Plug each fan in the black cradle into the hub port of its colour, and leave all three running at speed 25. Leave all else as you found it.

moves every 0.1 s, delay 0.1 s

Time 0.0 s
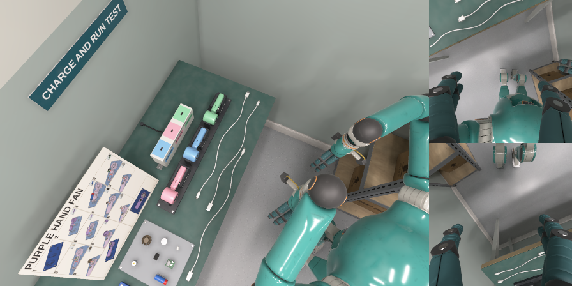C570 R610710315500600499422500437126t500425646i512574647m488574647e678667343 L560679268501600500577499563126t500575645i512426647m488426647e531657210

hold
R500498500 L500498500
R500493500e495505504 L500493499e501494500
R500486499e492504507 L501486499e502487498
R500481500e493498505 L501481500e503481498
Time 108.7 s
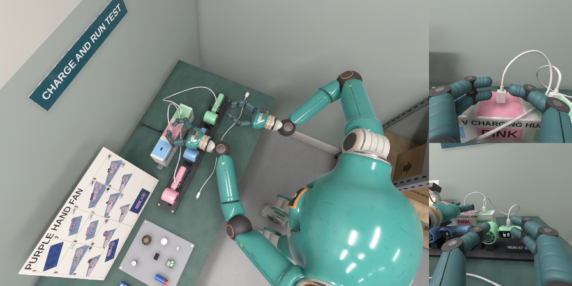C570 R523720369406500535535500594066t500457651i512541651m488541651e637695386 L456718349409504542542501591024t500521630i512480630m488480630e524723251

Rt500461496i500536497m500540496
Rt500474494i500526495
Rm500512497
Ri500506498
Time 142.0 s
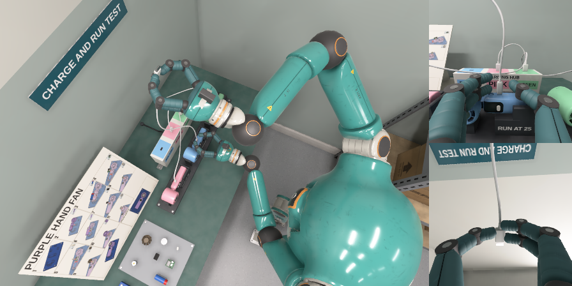C570 R469601327414470542456500410008t500485629i512508630m488512630e572616355 L486723337410496543543504590028t500523645i512479647m488478646e555743241

hold
L498501501
L497502501
hold
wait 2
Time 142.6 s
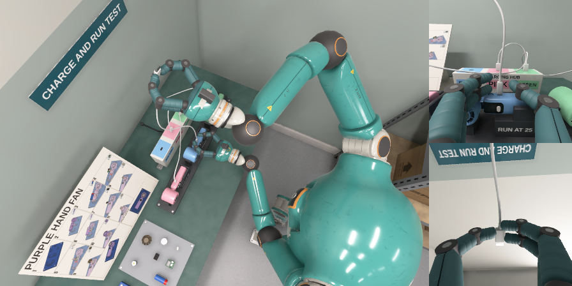C570 R469601327414470542456500410008t500485629i512508630m488512630e572616355 L486724338410496543543504590027t500523645i512479647m488478646e555742241

Lt500495500i500505500m500504500
hold
Lt500495500i500505500
Lt500495500i500505500m500504500
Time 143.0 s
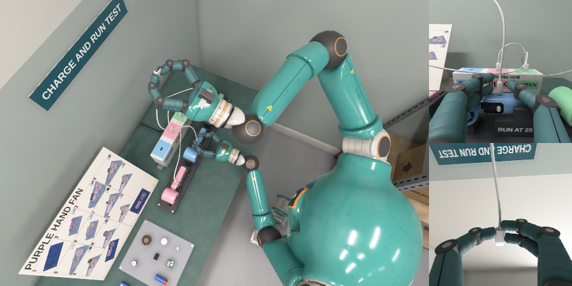C570 R469601327414470542456500410008t500485629i512508630m488512630e572616355 L485724338410496543543504590019t500518645i512483647m488481646e555742241

Lt500495500i500505500m500504500
Lt500495500i500505500m500504500
Lt500495500i500505500m500504500
Lt500495500i500505500m500504500
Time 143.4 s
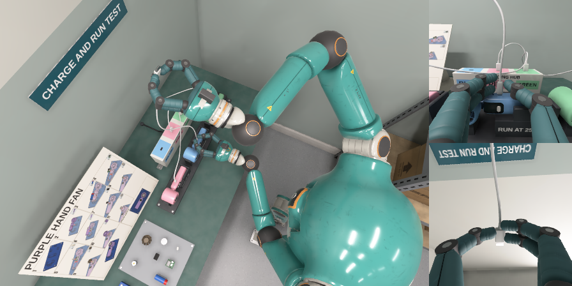C570 R469601327414470542456500410008t500485629i512508630m488512630e572616355 L486724338410496543543504590009t500512646i512489647m488485646e555743241

Lt500495500i500505500m500505500
Lt500501500i500501500m500505500
Lt500498499i500503499m500501500
Lt500487494i500511495m500509496
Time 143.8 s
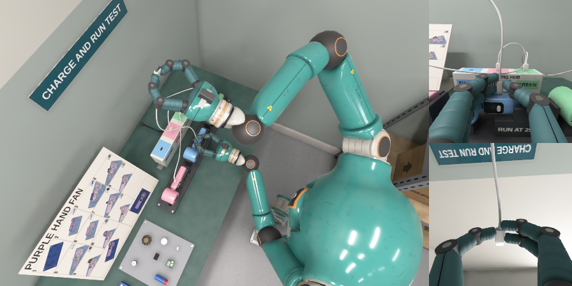C570 R469601327414470542456500410008t500485629i512508630m488512630e572616355 L486724338410496543543504590007t500513646i512490647m488487647e555743241

Lt500476488i500519491m500517492
Lt500469482i500524488m500523489
Li500524488m500522489
hold
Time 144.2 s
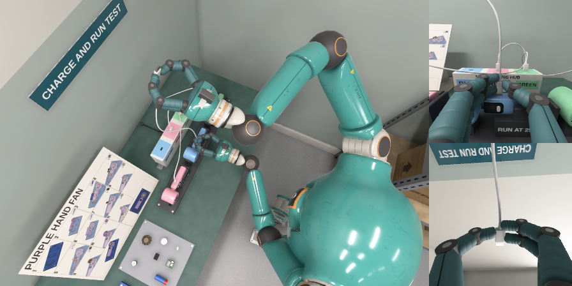C570 R469601327414470542456500410008t500485629i512508630m488512630e572616356 L486724338410496543543504590003t500510645i512491647m488488646e555742241

hold
hold
hold
hold
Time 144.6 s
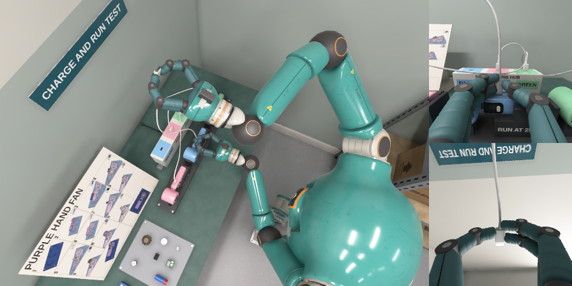C570 R469601327414470542456500410008t500485629i512508630m488512630e572616355 L486724338410496543543504590003t500510645i512491647m488488646e555742241

hold
hold
hold
hold
hold
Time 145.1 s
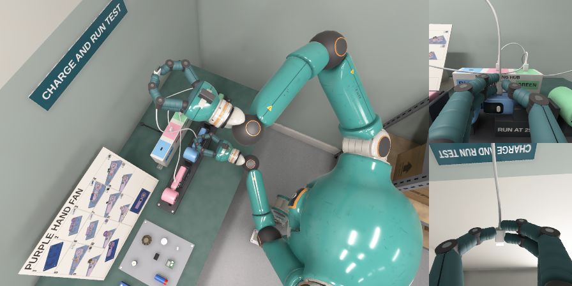C570 R469601327414470542456500410008t500485629i512508630m488512630e572616355 L486724338410496543543504590003t500510645i512491647m488488646e555742241

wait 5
L499502500
L499504500
L499506500
L499508500
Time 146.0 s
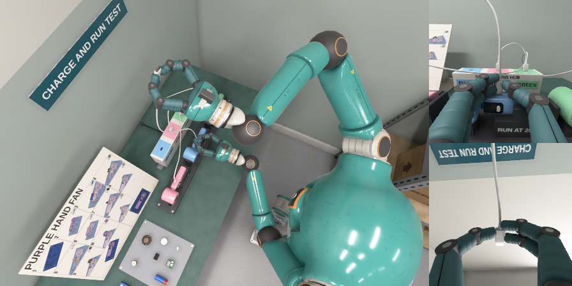C570 R469601327414470542456500410008t500485629i512508630m488512630e572616355 L485724338410495543543504590003t500510645i512491647m488488646e555742241

L499509500
L498511500
L498512499
L498514499
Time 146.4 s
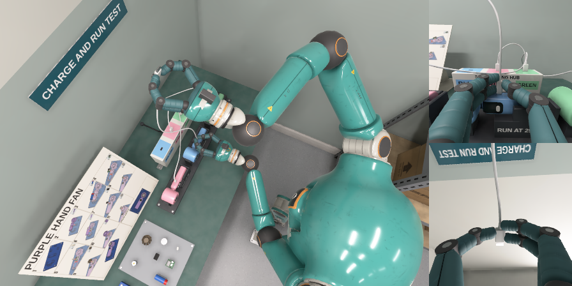C570 R469601327414470542456500410008t500485629i512508630m488512630e572616356 L485724338410494543543504590003t500510645i512491647m488488646e554742241

hold
hold
hold
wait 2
L497513499
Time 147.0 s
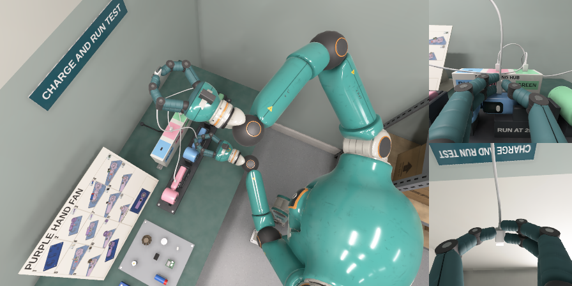C570 R469601327414470542456500410008t500485629i512508630m488512630e572616356 L486724338410494543543504590003t500510645i512491647m488488646e554742241

hold
hold
hold
L497515498
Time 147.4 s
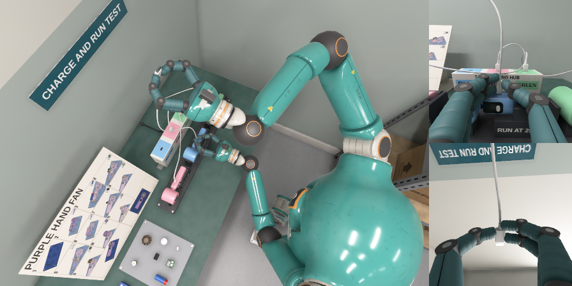C570 R469601327414470542456500410008t500485629i512508630m488512630e572616356 L485724338410494543543504590003t500510645i512491647m488488646e554742241

L496517497
L495517498
L494517499
hold
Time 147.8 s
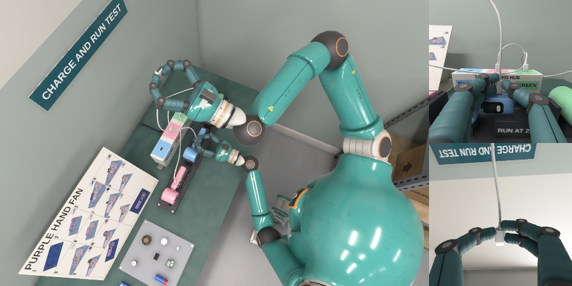C570 R470601327414470542456500410008t500485629i512508630m488512630e572616356 L485724338410493544543504590003t500510645i512491647m488488646e554742241

L496517498
L497517497
L498517497
L498517497
